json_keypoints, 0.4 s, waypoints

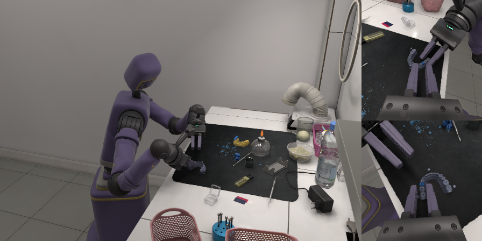R 329 -323 29, 58 51 -63, 67 -75 0, 16. L 353 -270 64, -10 -92 -38, -99 11 0, 13. Camera 271 -1286 643, 2 91 -42, 100 -4 -2
{"right": {"points": [259.4, -384.9, 104.8, 316.5, -309.7, 28.7, 340.8, -336.9, 28.7]}, "left": {"points": [364.8, -159.8, 109.7, 336.3, -268.5, 64.4, 369.1, -272.1, 64.4]}}

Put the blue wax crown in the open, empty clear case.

{"right": {"points": [259.2, -384.7, 106.9, 316.4, -309.4, 30.7, 340.6, -336.6, 30.7]}, "left": {"points": [368.7, -162.7, 107.9, 340.2, -271.4, 62.6, 373.0, -274.9, 62.5]}}
